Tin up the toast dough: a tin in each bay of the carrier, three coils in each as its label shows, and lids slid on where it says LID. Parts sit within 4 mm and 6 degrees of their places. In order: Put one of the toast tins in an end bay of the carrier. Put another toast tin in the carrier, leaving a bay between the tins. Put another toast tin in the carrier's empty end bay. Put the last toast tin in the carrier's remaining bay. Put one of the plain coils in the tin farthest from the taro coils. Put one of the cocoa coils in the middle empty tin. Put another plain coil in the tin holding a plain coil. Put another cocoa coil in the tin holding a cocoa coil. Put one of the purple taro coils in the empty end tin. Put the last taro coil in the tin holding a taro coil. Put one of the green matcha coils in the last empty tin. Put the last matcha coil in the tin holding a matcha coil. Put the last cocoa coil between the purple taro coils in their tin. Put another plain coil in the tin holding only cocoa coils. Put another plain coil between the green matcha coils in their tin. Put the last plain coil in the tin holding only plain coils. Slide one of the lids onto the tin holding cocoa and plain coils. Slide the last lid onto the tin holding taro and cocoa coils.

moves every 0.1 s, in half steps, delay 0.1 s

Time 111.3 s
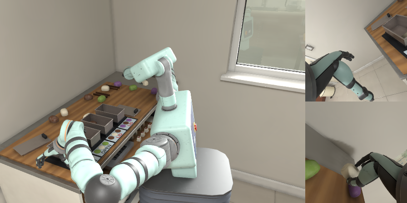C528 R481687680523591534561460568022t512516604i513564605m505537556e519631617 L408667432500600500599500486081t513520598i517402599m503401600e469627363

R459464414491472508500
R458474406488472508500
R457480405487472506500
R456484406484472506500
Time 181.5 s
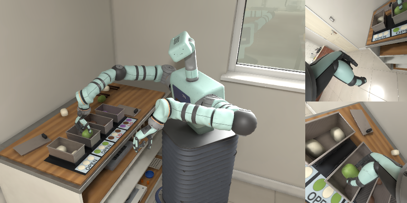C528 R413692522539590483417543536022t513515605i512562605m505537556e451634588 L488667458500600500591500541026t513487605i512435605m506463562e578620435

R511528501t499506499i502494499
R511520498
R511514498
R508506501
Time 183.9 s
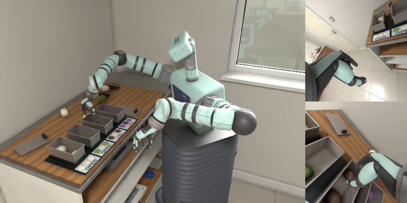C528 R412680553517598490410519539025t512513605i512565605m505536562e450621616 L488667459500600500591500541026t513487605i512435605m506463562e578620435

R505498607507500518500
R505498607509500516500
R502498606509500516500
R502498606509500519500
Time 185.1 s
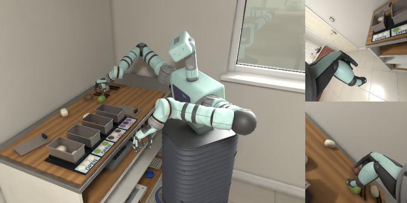C528 R412680623475597506411474539025t512513605i512565605m505536562e481625672 L488667459500600500591500541026t513487605i512435605m506463562e578620435

R503510595509500519500
R504518584507500518500e556510525
R504528560505500515500e533508514
R503530534504500510500e510506505
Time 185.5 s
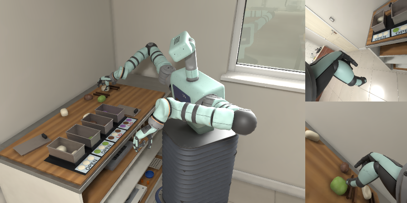C528 R412684643462592511416461537025t512513605i512565605m505536562e497627681 L488667459500600500591500541026t513487605i512435605m506463562e577620435

R502518514502500506500
hold
hold
hold
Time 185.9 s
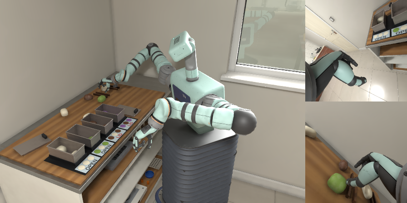C528 R412687646459590512417458536025t512513605i512565605m505536562e498628681 L488667459500600500591500541026t513487605i512435605m506463562e577620435

hold
hold
R502496499
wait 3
R504486499t500495500i500505500
R506478500t500491500i500509500
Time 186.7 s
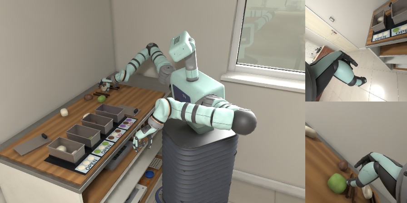C528 R412687646459590512417458536025t512513605i512565605m505536562e498628681 L488667459500600500591500541026t513487605i512435605m506463562e577620435

R506484500
R502496499
R497510500
R493524501
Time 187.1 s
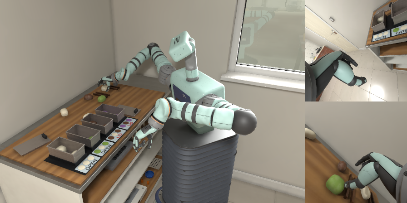C528 R413685646459590512417458536037t512505605i512574606m505536562e500628682 L488667459500600500591500541026t513487605i512435605m506463562e577620435

R491540502
R493552504
R495552504
R495546504502500499500
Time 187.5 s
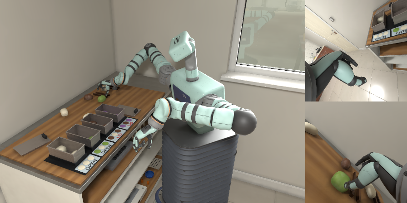C528 R410694646459590512417458536038t512504605i512574605m505536562e494628680 L488667459500600500591500541026t513487605i512435605m506463562e577620435

R494534502
R496524501
R500512500
hold
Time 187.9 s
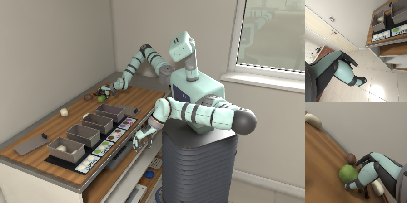C528 R409703647460591512417458536038t512504605i512574605m505536562e488629677 L488667459500600500591500541026t513487605i512435605m506463562e577620435

hold
Rt500503500i500498500
Rt500505500i500496500
hold
Rt500504500i500496500
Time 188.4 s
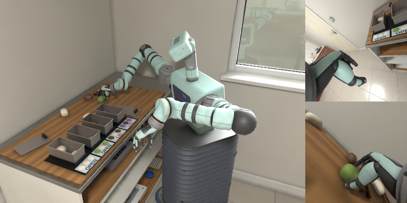C528 R409703647460591513417458536034t512508605i512571605m505536562e487629677 L488667459500600500591500541026t513487605i512435605m506463562e577620435

Rt500503500i500495500
Rt500503500
Rt500504500i500495500
Ri500495500
Rt500504500i500494500
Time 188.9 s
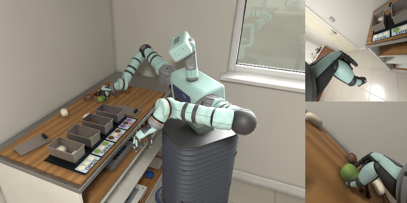C528 R409703647460591513417458536028t512511605i512566606m505536562e487629677 L488667459500600500591500541026t513487605i512435605m506463562e577620435

Rt500502500i500497500
Rt501505499i501495499m500500498
Rm500500497
Rt501507499i501494499
Rm500500497
Rm500500497
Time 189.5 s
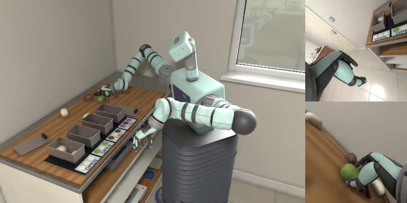C528 R409703647460591513417458536024t513513604i513563605m505536559e487629677 L488667459500600500591500541026t513487605i512435605m506463562e577620435

Rt500506500
hold
hold
R503490500
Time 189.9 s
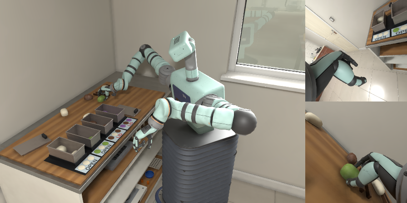C528 R409703647460591513417458536024t513513605i513562605m505536557e487629677 L488667459500600500591500541026t513487605i512435605m506463562e577620435

R503482500
R501468502
R503454500
R503440497
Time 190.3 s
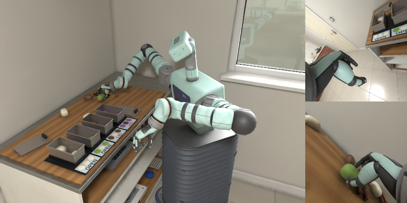C528 R409699647460591513417458536023t513514605i513562605m505536557e489629678 L488667459500600500591500541026t513487605i512435605m506463562e577620435

R502430490
R500430463
R498438433
R496454410t500506499i500494499m500501499
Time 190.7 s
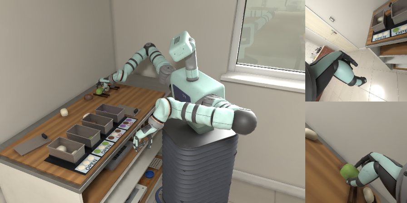C528 R409685641460591512417458536023t513514605i513562605m505536557e494627679 L488667459500600500591500541026t513487605i512435605m506463562e577620435

R496466398
R495476393
R496482392e414486432
R498486391498500501500e416482419
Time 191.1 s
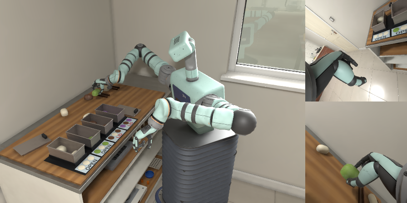C528 R407679619460591513417458536023t512514604i512561605m505537556e479626671 L488667459500600500591500541026t513487605i512435605m506463562e577620435

R499488392e424482412
R499492392e430490407
R496494392e437492401
R496496392
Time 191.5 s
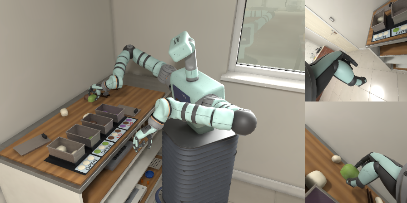C528 R406677594459591512417458536023t512514604i512561605m505537556e462623652 L488667459500600500591500541026t513487605i512435605m506463562e578620435

R496496392
R496496392
R499496392498498501500
R498498394
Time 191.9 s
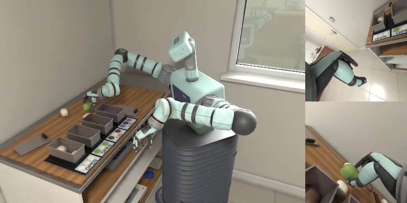C528 R405677570459591513417458536023t512514604i512561605m505537556e452622629 L488667459500600500591500541026t513487605i512435605m506463562e578620435

R496498395
R498500394
R496502395
R495504403
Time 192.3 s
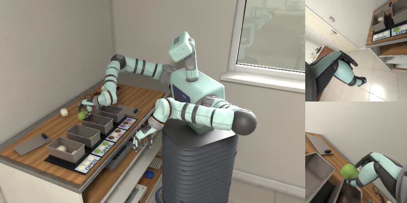C528 R404678545459591512417458536022t512514604i512561605m505537556e449624605 L488667458500600500591500541026t513487605i512435605m506463562e578620435

R497506415
R499508438
R498510462
R498506483
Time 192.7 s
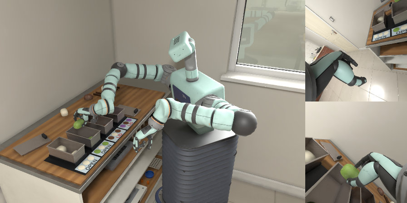C528 R403680528459591512417458536022t512514604i512561605m505537556e452629587 L488667458500600500591500541026t513487605i512435605m506463562e578620435

hold
hold
hold
hold
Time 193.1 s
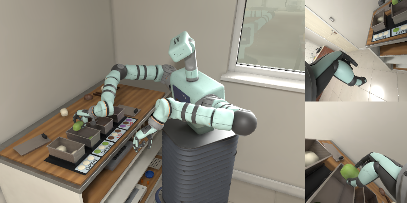C528 R403681526459590512417458536022t512514604i512561605m505537556e452631584 L488667458500600500591500541026t513487605i512435605m506463562e578620435

hold
R501496504
R502496506
R502496506
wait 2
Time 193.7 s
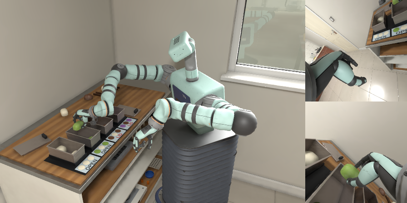C528 R403681527459590512417458536022t512514604i512561605m505537556e452631585 L488667458500600500591500541026t513487605i512435605m506463562e578620435

R500512503
R497530505
R492544507
R491552508
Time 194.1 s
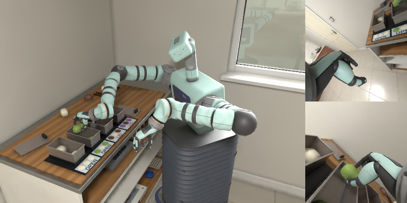C528 R402686527459590512417458536022t512514604i512561605m505537556e452633585 L488667458500600500591500541026t513487605i512435605m506463562e578620435

R491552508
R494546508
R494534508
R492522507
